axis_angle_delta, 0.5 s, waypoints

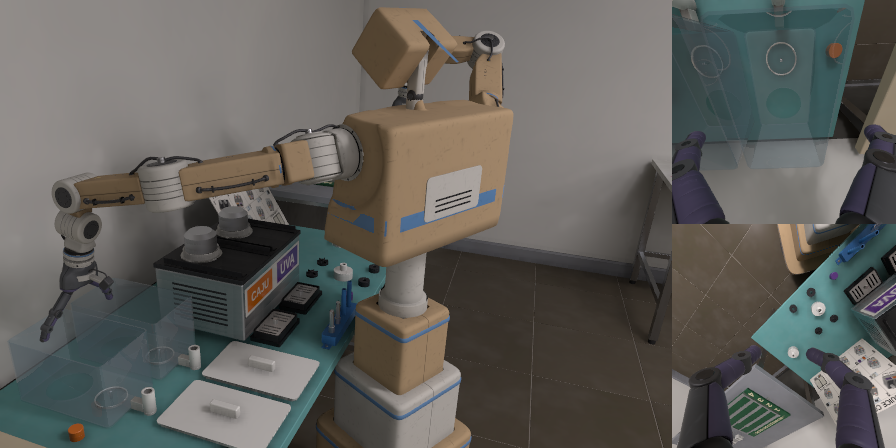R 350 -328 475, 9 -2 -100, 30 95 1, 52, tips 0 -35 146, 0 34 146. L 338 696 210, 15 9 -98, -50 87 0, 126, tips 0 94 133, 0 -94 134. Base. Camera -820 947 868, 70 -61 -37, -64 -76 3

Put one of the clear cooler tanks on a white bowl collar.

right rotation: 0.83 0.55 -0.07 0.1; thumb: 0.0 0.0 0.0; index: 0.0 0.0 0.0
left position: 0.0 0.0 -2.3; thumb: 0.0 -0.1 0.0; index: 0.0 0.1 0.0
base: 0.0 0.0 0.0
